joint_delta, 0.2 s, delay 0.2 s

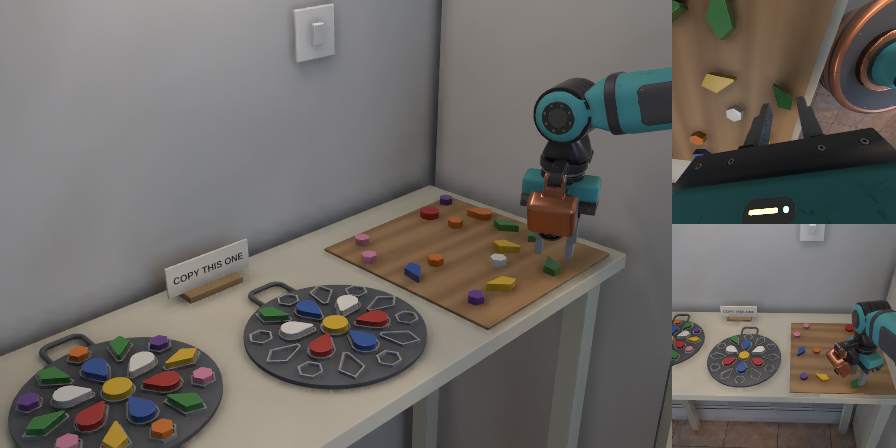R joints -10 -11 117 0 74 -104, 527 84 48, 0 0 -100, -91 -41 0, 35. Camera -45 1062 597, 67 -61 -42, -68 -74 -2

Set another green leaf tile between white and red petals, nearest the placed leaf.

R502500501500500503500
